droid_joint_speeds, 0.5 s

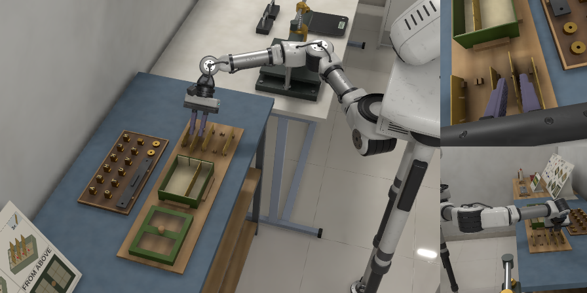R joints 53 98 -97 84 -43 69 -74, 800 25 59, -5 64 -77, 100 8 0, 20. Torso joints 556. Camera 212 1261 1314, 27 -67 -70, -93 -38 0

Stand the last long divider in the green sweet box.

[-0.02, -0.04, -0.06, -0.01, -0.02, -0.04, -0.03, 0.81, 0.000]
